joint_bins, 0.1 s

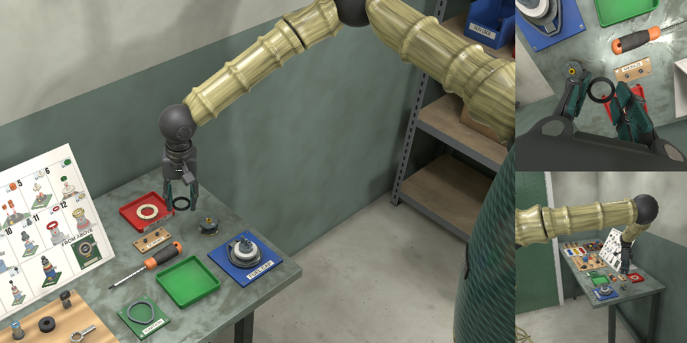R joints 101 45 51 88 99 59 -69, 806 -340 111, 0 0 -100, 96 30 0, 44. Torso joints 807. Camera 411 780 1201, 14 -75 -64, -98 -22 4

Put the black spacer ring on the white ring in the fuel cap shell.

132 132 125 141 123 128 160 92 127
